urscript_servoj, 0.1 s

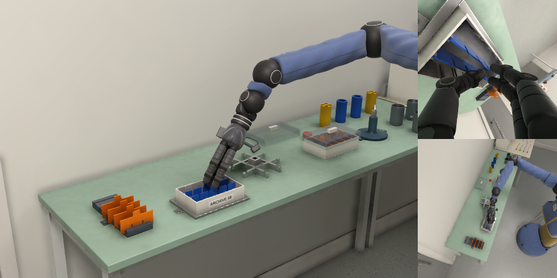R joints 90 45 -99 109 -43 5 41, 781 -31 75, 16 62 -77, -44 74 50, 5, tips 0 -15 176, 15 14 178, -15 12 177. Torso joints 640. Base. Camera 29 1232 794, 48 -79 -37, -86 -52 -1
servoj([1.5725, 0.7852, -1.7267, 1.9012, -0.7485, 0.0837, 0.7143])
rq_move(246)
set_thumb([0.000, -0.015, 0.176])
set_index([0.015, 0.014, 0.178])
set_middle([-0.015, 0.012, 0.177])
set_torso([0.640])
set_base([0.000, 0.000, 0.0000])

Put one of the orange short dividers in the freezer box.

servoj([1.5909, 0.7872, -1.7113, 1.9094, -0.7696, 0.0964, 0.7331])
rq_move(238)
set_thumb([0.000, -0.017, 0.176])
set_index([0.015, 0.016, 0.178])
set_middle([-0.015, 0.016, 0.178])
set_base([0.000, 0.000, -0.0003])
